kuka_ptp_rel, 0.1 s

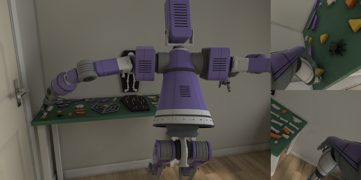R joints 115 113 -90 129 84 -50 8, 360 -406 161, 0 0 -100, 98 17 0, 72, tips 15 -12 123, 15 106 124, 6 44 74, -10 40 66. L joints 125 118 -128 62 101 -17 -44, 108 823 16, -25 44 -86, -92 -40 7, 8, tips 15 -31 124, 15 -64 125, 7 -43 74, -10 -41 66. Torso joints 406. Base. Camera -942 205 469, 97 3 -25, 4 -100 1

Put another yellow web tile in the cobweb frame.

R: PTP_REL {A1 0.00, A2 0.00, A3 -0.02, A4 -0.04, A5 0.03, A6 0.02, A7 -0.05}
R: GRIP(71.7)
L: PTP_REL {A1 -0.12, A2 0.01, A3 0.06, A4 0.09, A5 -0.07, A6 0.04, A7 0.12}
L: GRIP(0.0)
L: SET_thumb({thumb_x 0.5, thumb_y -5.7, thumb_z -1.9})
L: SET_index({index_x 1.0, index_y 5.1, index_z -1.8})
L: SET_middle({middle_x 0.8, middle_y 0.1, middle_z -1.5})
L: SET_ring({ring_x 0.0, ring_y 0.0, ring_z -2.1})
